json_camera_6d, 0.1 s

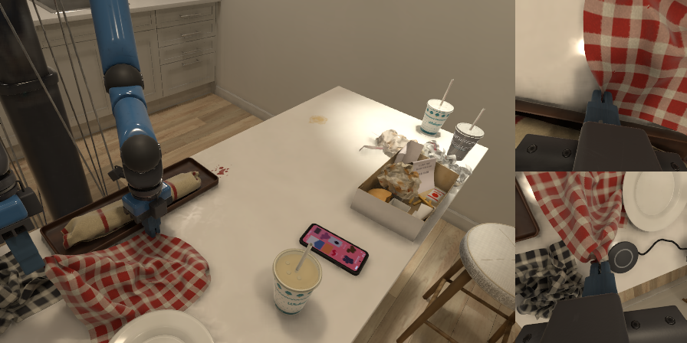R -361 145 532, 13 88 45, 70 25 -67, 2. L -251 138 794, -10 78 62, -63 43 -65, 3. Base. Camera 1560, 9 -77 -63
{"right": {"position": [-0.361, 0.145, 0.532], "rotation": [0.705, -0.402, 0.584, 0.698, 0.248, -0.672], "gripper": 0.002}, "left": {"position": [-0.251, 0.138, 0.794], "rotation": [0.772, 0.450, -0.448, -0.628, 0.434, -0.646], "gripper": 0.003}, "base": [0.000, 0.000, 0.000]}

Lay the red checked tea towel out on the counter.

{"right": {"position": [-0.361, 0.145, 0.532], "rotation": [0.705, -0.402, 0.584, 0.698, 0.247, -0.672], "gripper": 0.003}, "left": {"position": [-0.251, 0.140, 0.797], "rotation": [0.772, 0.450, -0.448, -0.628, 0.437, -0.644], "gripper": 0.004}, "base": [0.000, 0.000, 0.000]}
